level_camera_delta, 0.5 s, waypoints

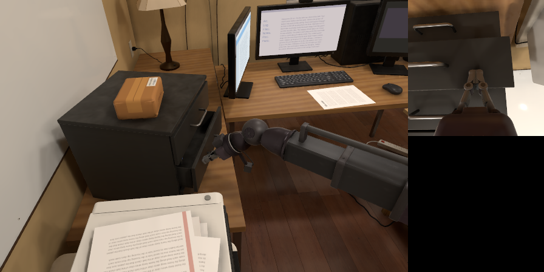R -33 573 649, -73 65 21, -27 0 -96, 0. Camera 773, -4 59 80, 100 7 0

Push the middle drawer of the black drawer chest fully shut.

R458500511500500500500
